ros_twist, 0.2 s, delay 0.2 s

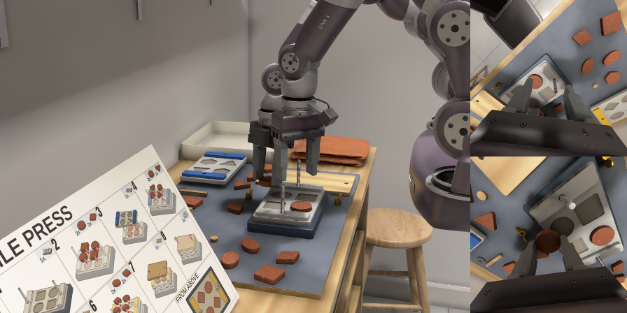R 460 -34 85, 6 10 -99, -90 43 -1, 44. L 370 84 149, 1 -1 -100, 76 65 0, 58. Base. Camera 151 1191 548, 29 -91 -31, -95 -30 -1

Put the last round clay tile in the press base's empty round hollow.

right_twist: {linear: {x: -0.029, y: 0.008, z: -0.010}, angular: {x: 0.00, y: 0.00, z: 0.00}}
right_gripper: {position: 0.041}
left_twist: {linear: {x: 0.003, y: 0.268, z: -0.001}, angular: {x: -0.01, y: 0.00, z: 0.77}}
left_gripper: {position: 0.058}
cmd_vel: {linear: {x: 0.000, y: 0.000}, angular: {z: 0.00}}
